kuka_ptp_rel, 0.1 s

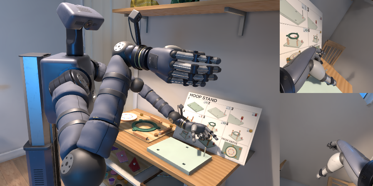R joints 33 66 14 142 14 -108 135, 428 -470 555, 99 -13 0, -13 -99 -7, 96, tips 15 -12 123, 21 106 124, 4 106 125, -13 107 122, -28 104 102. L joints 68 26 -103 65 -119 -16 -89, 673 -8 106, 5 -94 -34, -100 -2 -9, 71, tips 15 12 123, 15 -105 123, 6 -43 74, -10 -40 66, -21 -39 60. Torso joints 717. Base. Camera 227 -932 600, 11 96 -26, 99 -10 4

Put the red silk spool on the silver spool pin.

L: PTP_REL {A1 -1.46, A2 2.43, A3 2.00, A4 3.08, A5 0.83, A6 1.06, A7 -2.11}
L: GRIP(45.7)
L: SET_thumb({thumb_x 0.4, thumb_y -3.8, thumb_z -0.3})
L: SET_index({index_x 0.0, index_y 4.6, index_z -0.2})
